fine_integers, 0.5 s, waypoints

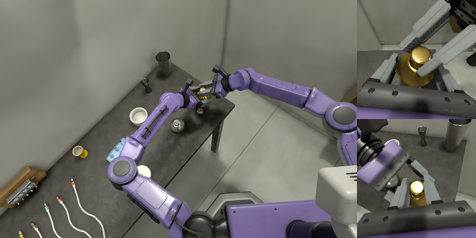R 626 184 968, 23 77 -59, 96 -29 0, 31. L 625 180 922, 42 -68 -60, -85 -52 0, 77. Camera 102 230 1829, 41 7 -91, -6 -99 -11
62627,18351,96808,-19298,-14367,-9738,3094,62461,18010,92180,21582,-12037,10809,7691

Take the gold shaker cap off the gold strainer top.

62018,16548,99642,-19287,-14353,-9755,0,62421,18038,92095,21598,-12061,10796,6692
